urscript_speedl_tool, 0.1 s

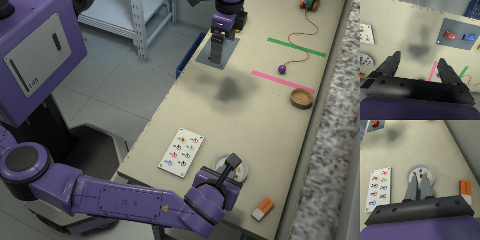R 112 696 352, 38 61 70, 88 -1 -47, 11. L 115 584 672, 0 100 0, 43 0 90, 94. Camera 740, 0 81 59, 100 0 0

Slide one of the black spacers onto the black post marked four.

speedl(in_tool([0.005, 0.002, 0.078, 0.02, 0.04, 0.15]), a=5) # right
rq_move(224) # right
speedl(in_tool([0.000, 0.000, 0.000, 0.00, 0.00, 0.00]), a=5) # left
rq_move(0) # left
